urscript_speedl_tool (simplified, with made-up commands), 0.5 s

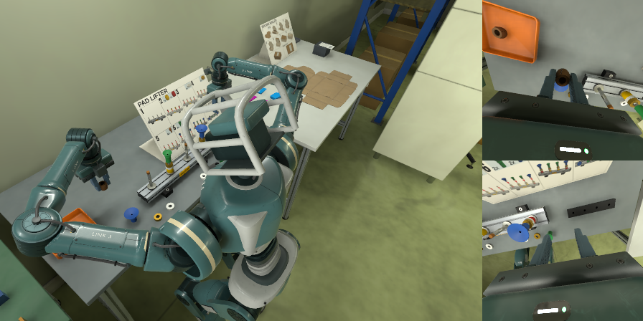R -48 692 1014, 0 100 0, 57 0 82, 46. L -427 760 607, 0 100 0, 58 0 81, 26. Base. Camera 1734, 5 71 70, 100 -7 0

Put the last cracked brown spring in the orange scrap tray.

right: speedl(in_tool([0.000, 0.000, 0.000, 0.00, 0.00, 0.00]), a=5)
right: rq_move(149)
left: speedl(in_tool([0.039, -0.198, 0.094, 0.00, 0.00, 0.00]), a=5)
left: rq_move(255)
set_base([0.000, 0.000, 0.000])
